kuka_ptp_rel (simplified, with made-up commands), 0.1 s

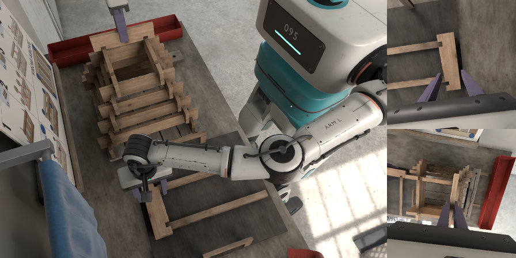R joints 133 46 -122 87 -62 94 42, 480 -303 1106, -1 0 -100, -14 -99 1, 11. L joints 81 4 -89 45 84 -84 -59, 594 63 847, 0 0 -100, 98 -18 0, 62. Torso joints 365. Base. Camera 658 411 1709, -27 -47 -84, -87 49 1

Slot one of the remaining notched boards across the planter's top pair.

R: PTP_REL {A1 -0.39, A2 0.31, A3 -0.11, A4 0.59, A5 -0.37, A6 -0.59, A7 0.23}
R: GRIP(0.3)
L: PTP_REL {A1 -0.29, A2 -0.22, A3 -0.03, A4 -0.43, A5 -0.16, A6 0.27, A7 -0.19}
